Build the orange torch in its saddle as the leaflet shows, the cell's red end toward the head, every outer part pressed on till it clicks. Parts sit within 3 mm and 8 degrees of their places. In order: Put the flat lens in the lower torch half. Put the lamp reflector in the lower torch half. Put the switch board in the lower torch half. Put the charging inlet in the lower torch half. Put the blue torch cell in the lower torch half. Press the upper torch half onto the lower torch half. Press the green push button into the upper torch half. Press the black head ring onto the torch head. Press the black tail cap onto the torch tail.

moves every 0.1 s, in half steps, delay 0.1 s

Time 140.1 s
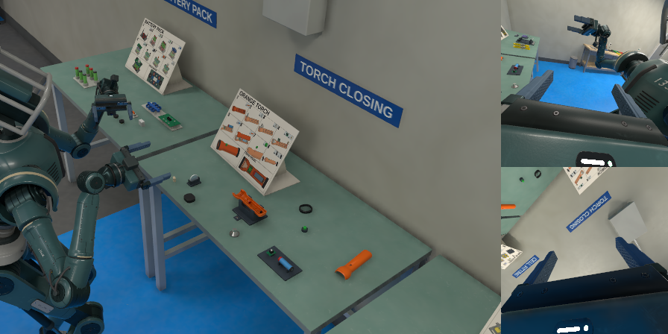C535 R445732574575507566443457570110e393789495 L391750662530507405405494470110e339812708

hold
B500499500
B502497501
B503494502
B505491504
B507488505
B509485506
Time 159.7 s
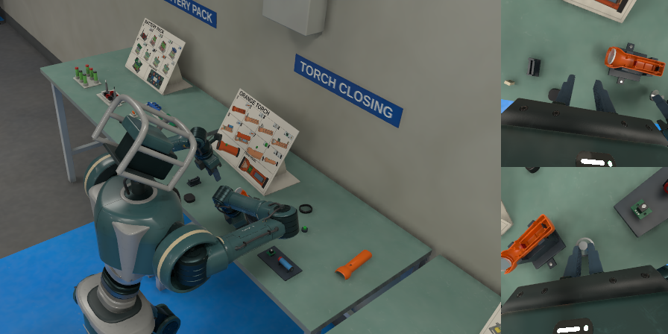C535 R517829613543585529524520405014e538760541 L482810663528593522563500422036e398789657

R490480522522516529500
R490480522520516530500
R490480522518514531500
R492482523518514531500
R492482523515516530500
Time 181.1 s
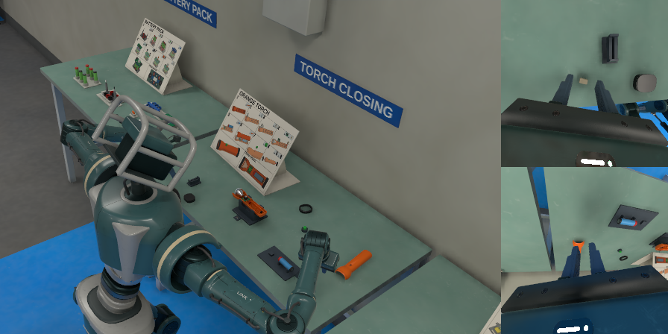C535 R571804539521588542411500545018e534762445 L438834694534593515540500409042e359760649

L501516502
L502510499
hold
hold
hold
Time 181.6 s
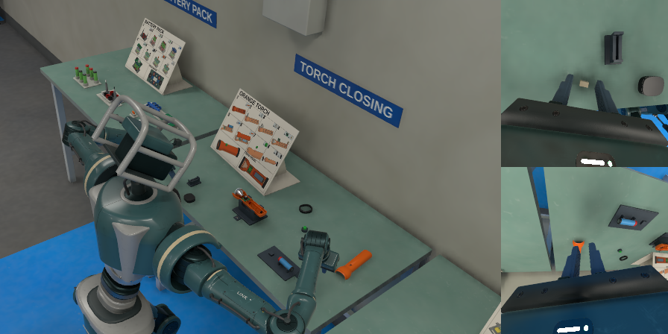C535 R571804539521588542411500545018e534762445 L439837694534593516541500409042e360762649

hold
L498500501500500500460
L500500500500500500460
L500500500500500500462
hold
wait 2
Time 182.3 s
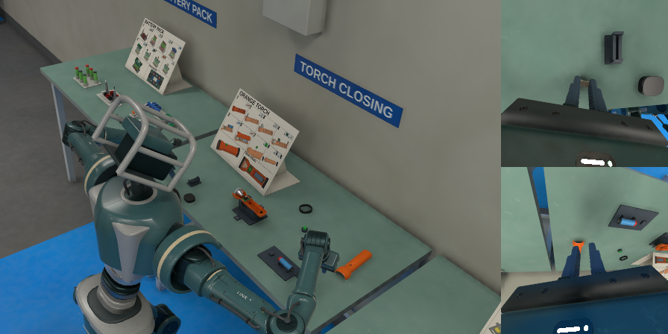C535 R571804539521588542411500545018e534762445 L439837694534593516541500409016e360762649

hold
hold
L503484498
L509468492498504501500
L530458476499516503500
L554458457499528505500
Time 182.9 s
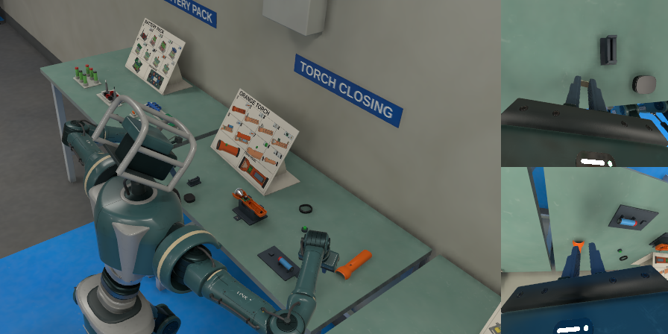C535 R571804539521588542411500545018e534762445 L440833693534593514539500408015e359761649

L571462443498534508500
L577466437498536508500
L580470435499538505500
L580472435499540505500
L580474435496540505500
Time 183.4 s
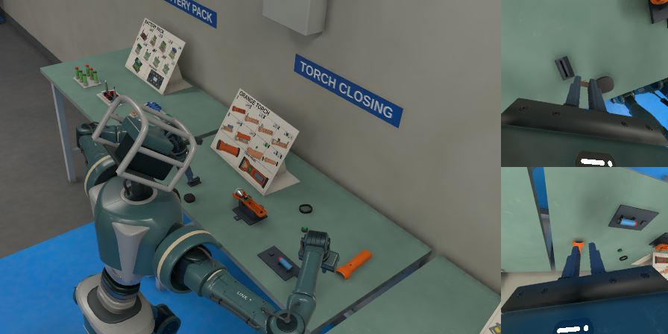C535 R571804539521588542411500545018e534762445 L459824678531595503508500400015e369767654

L580476435495538503500e577522525
L580478435497538502500e585516522
L582478434497538502500
L581480437496538500500
L581482437495540499500
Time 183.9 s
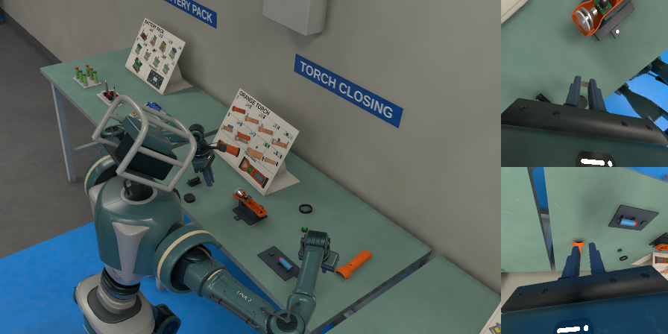C535 R571804539521588542411500545018e534762445 L481818661527596489473496404015e389773661

L581484437496540498500
L583484436496538498500
L583486436495538496500
L582488438494538494500
L578492443494536494500
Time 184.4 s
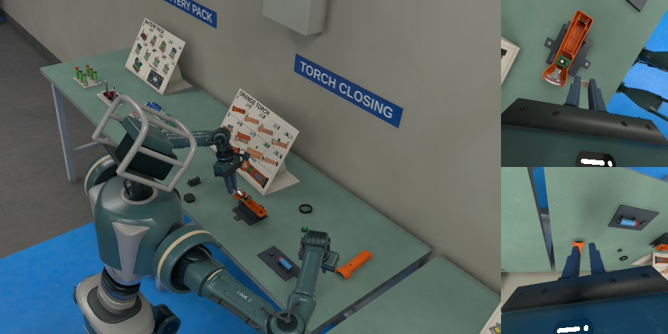C535 R571804539521588542411500545018e534762445 L502814644522594476441494420015e414776661

L572496449495532496500
L556502461495524496500
L540506477498516497500
L520506491498508497500
hold
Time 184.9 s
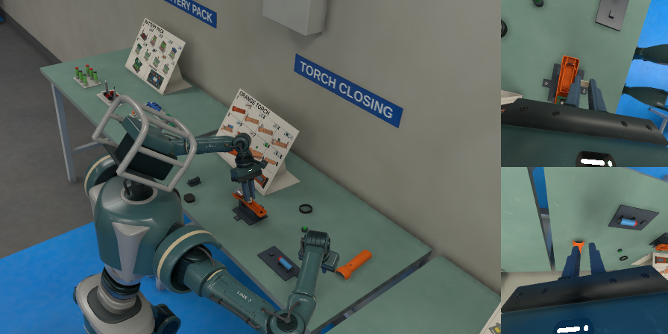C535 R571804539521588542411500545018e534762445 L517814634519593468424493436015e432777656

hold
hold
hold
L513502499499500503500
L529504497
L546508496499500505500
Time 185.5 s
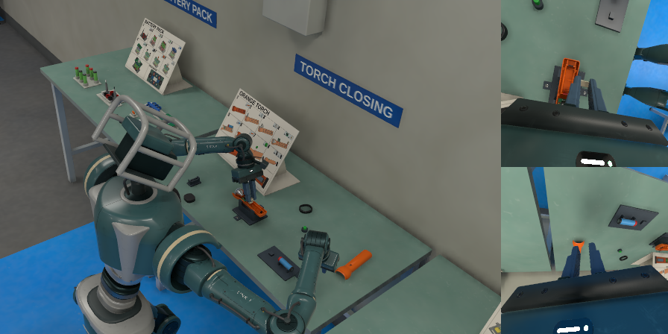C535 R570804539521588542411500545018e534762445 L518814634519592467424493436015e434777655

L554512494499500505500
L545520494499500505500
L530526496
L513530499
L503528498
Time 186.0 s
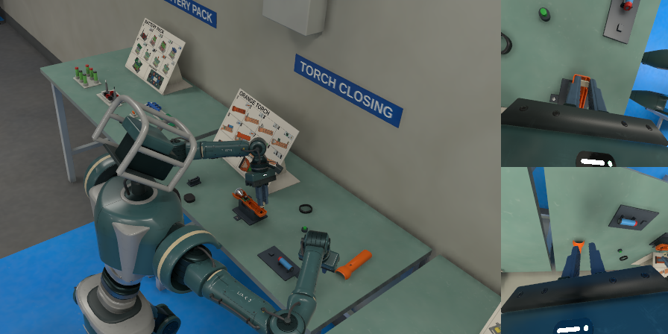C535 R571804539521588542411500545018e534762445 L529818633515593465424488436015e447776648

L498522497
L497516499
L497514499
L499514498
hold
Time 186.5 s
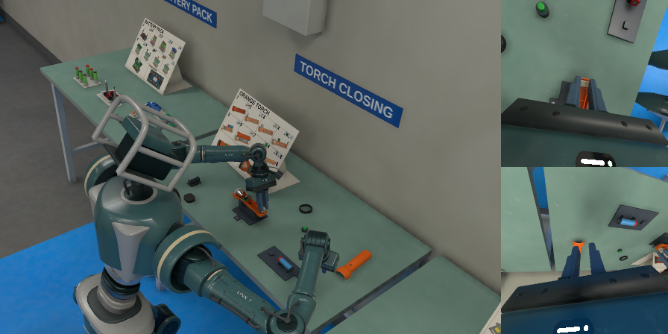C535 R571804539521588542411500545018e534762445 L529824632515593466424489436015e446779648

L500502500
hold
hold
L500500500500500500510
L500500500500500500506
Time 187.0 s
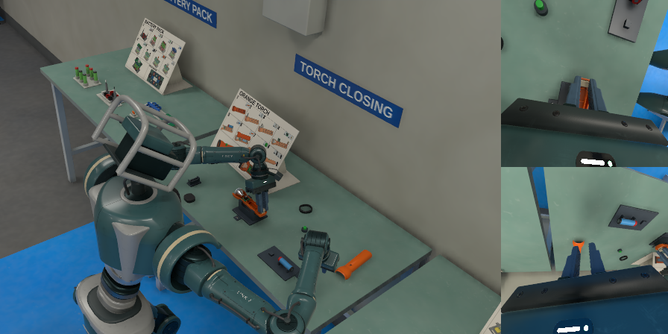C535 R571804539521588542411500545018e534762445 L529825632515593466424489436015e446779647

hold
hold
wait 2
R497502506498494501524 L501482502500500500540
R490506515497488502500 L500464504500498500540
R485510525496478500500 L483452515503488501540
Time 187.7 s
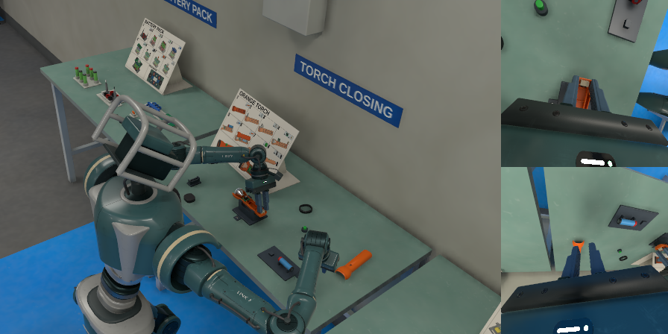C535 R570804540520588542410500543020e534762446 L529824632515593466424489436026e446779647

R480514533493472500500 L462454527505478501535
R476516539493466500500 L443456538507468500500
R474516543494464501500 L432462542506464499500
R475518540494464501500 L427470545506462499500
R473518541496464500500 L425474546506462499500
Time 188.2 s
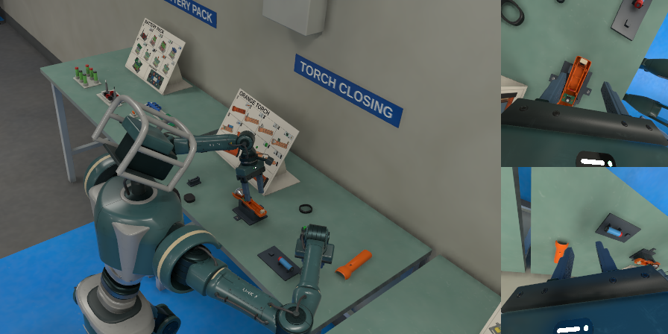C535 R565807548509591541402501519042e540765454 L519812639522594474439492421070e433775656

R475518540498462501500 L426476543505462497500
R475518540498462501500 L426476543504462495500
R475520540498464501500 L426480543504462495500
R474522543499464503500 L426480543503462494500
R475522540501464502500 L426484543501462495500
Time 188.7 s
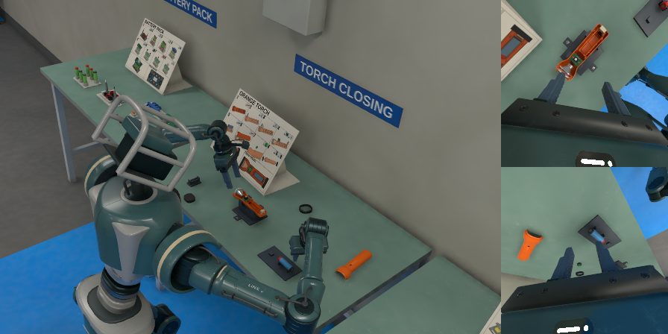C535 R558812559495592539401501485042e545768464 L499805651532594488470498405070e409772662

R475522540501462502500 L424484544500462493500
R475524540503462501500 L424486544501462490500
R475526540504464502500 L426490543501462490500
R477530536505466504500 L427494542501464490500
R480530530504470502500 L436500537499468491500
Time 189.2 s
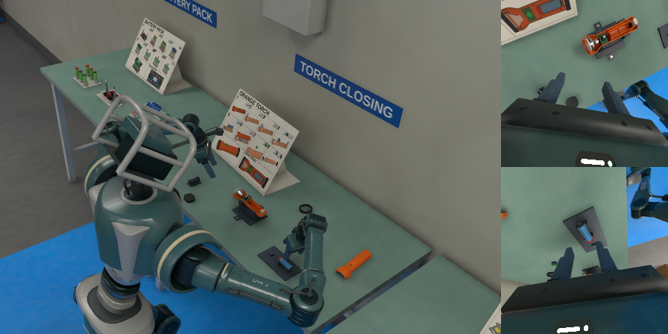C535 R552819570481591536412500453042e549773476 L479802662541591503505501400070e384768660

R485526522504476502500e504508528 L452510528499476491500
R489522513503484501500 L469516518499486494500
R497512506 L486512508499494498500
hold
R500500500 L500500500
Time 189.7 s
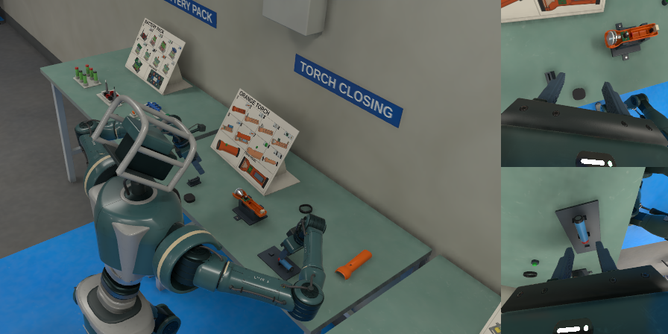C535 R548825575473590534422500438042e550776482 L468803669546588510523500403070e369764655

hold
hold
hold
R500516500
R499532498502502499500
R499538498
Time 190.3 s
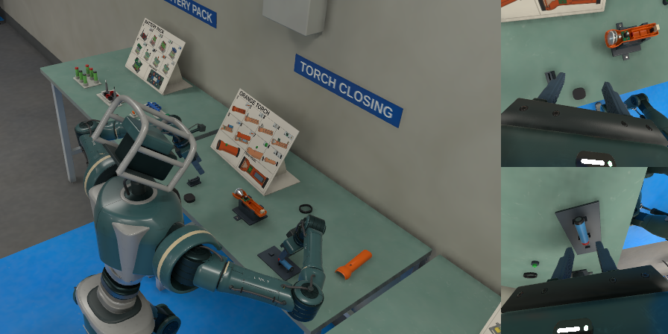C535 R548827575473590534422500438042e550776482 L468803669545588510523500403070e369764655

R500532500
R498528504
R498524504
R498514501
hold
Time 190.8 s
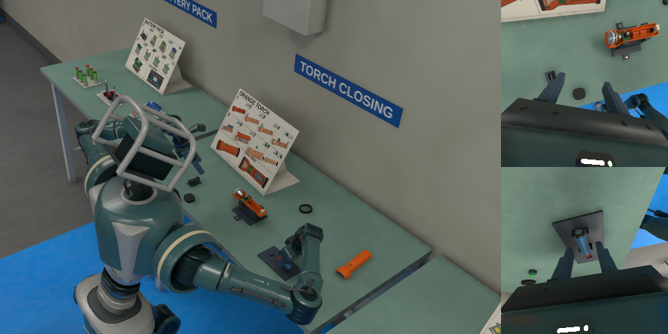C535 R548834575473590535421500438042e549779482 L468803669545588510523500403070e369764655

hold
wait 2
R501500502500500500460
R501500502500500500460
R500500500500500500464
hold
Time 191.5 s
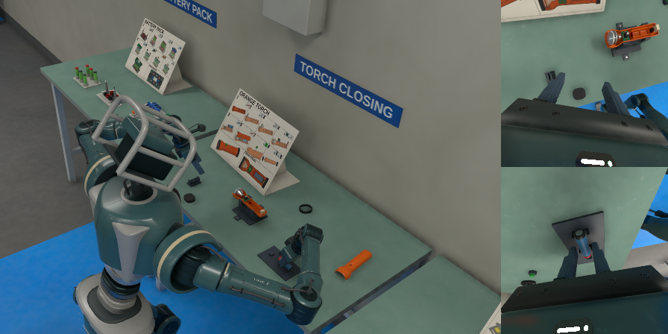C535 R548835575473590535421500438023e549780482 L468803669545588510523500403070e369764655

hold
hold
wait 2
R499484503
R497468506
R490454527
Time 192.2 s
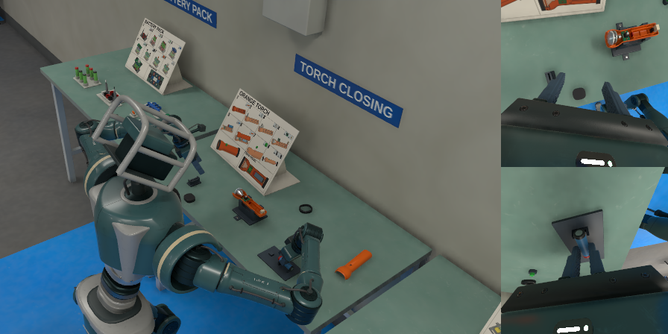C535 R548833576473590535421500439017e549779482 L468803669545588510523500403070e369764655

R482452548
R474454571
R468458584501498502500
R464464593
R463470596
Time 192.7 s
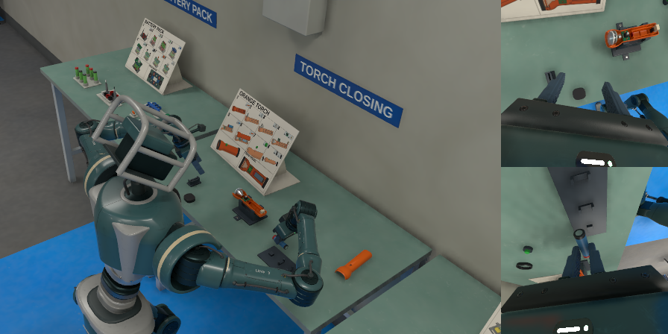C535 R542822589473590535422500438017e551777495 L468803669545588510523500403070e369764655

R461476597
R460480595500498500500
R461484597
R462486598
R461492599502500499500
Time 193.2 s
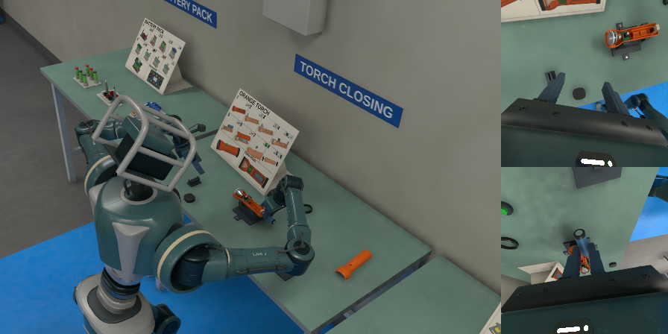C535 R532816614471590534423499437017e547774521 L468803669545589511523500403070e369764655

R461498597
R464508590502498499500
R470516580
R480524553
R491524528
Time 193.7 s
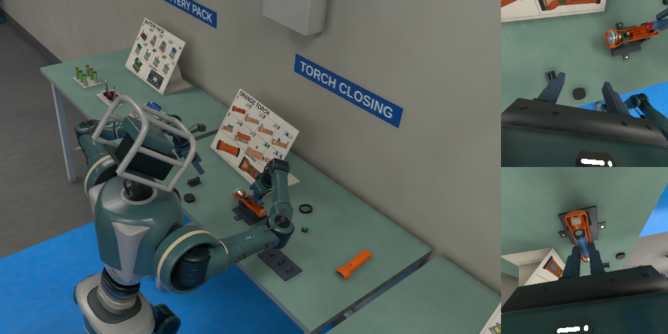C535 R522816638471590533423499436017e534772545 L468803669545589511523500403070e369764655

R499518510
hold
hold
hold
hold
R502510496500502500500
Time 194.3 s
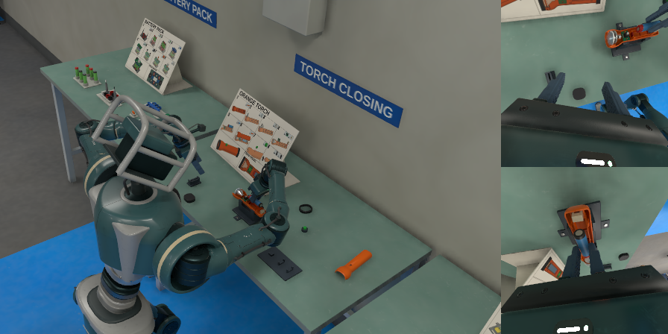C535 R521820642471590534423500436017e531773548 L468803669545588510523500403070e369764655

R502518492500504500500
R503522494
R501516497
R500514500
R500512500
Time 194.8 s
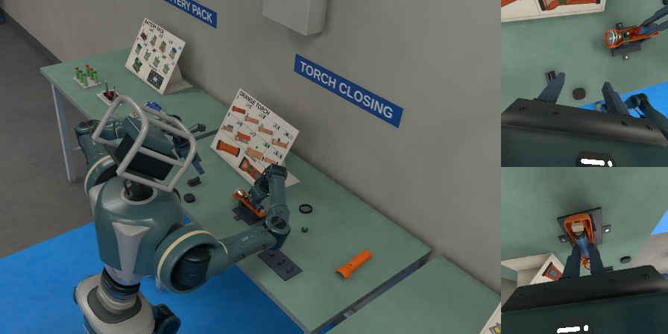C535 R522824641472590535422500437017e532775547 L468803669545588510523500403070e369764655

R500508500
hold
hold
R500500500500500500513
hold
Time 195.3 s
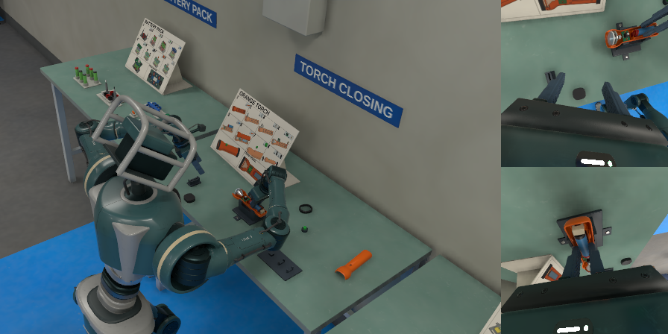C535 R522825641472590534422500437017e531776547 L468803669545588510523500403070e369764655

hold
hold
hold
hold
R500484500500500500540
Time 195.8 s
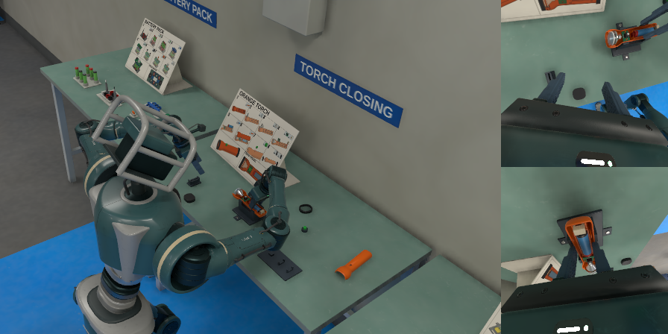C535 R522825641472590534422500437030e531776547 L468803669545588510523500403070e369764655

R499468498502500499540
R500464488503494494540
R498472476504486486500
R495480464504478479500
R492488454505474476500
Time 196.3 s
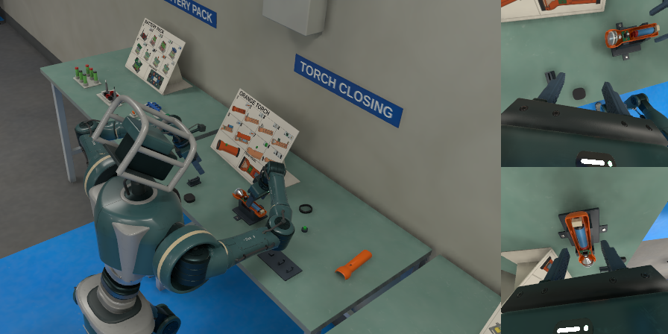C535 R521818637476591535427507432064e535773544 L468803669545588510523500403070e369764655

R490496450503472477500
R490498450503472477500
R490498450502472476500
R490500450502472476500
R490500450500470477500
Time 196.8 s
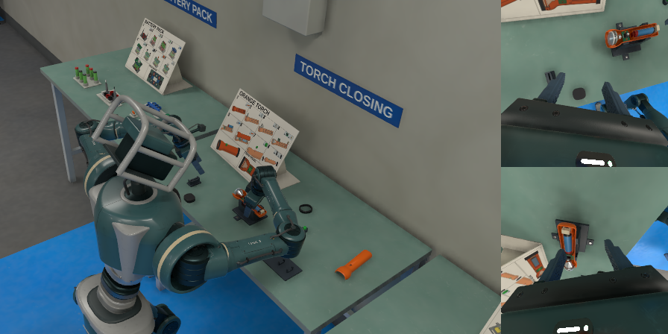C535 R519817625488593534449523417072e542771534 L468803669545588510523500403070e369764655

R491502452500470477500
R491502452500472477500
R490502450498472476500
R490502450496472477500
R490502450496472477500
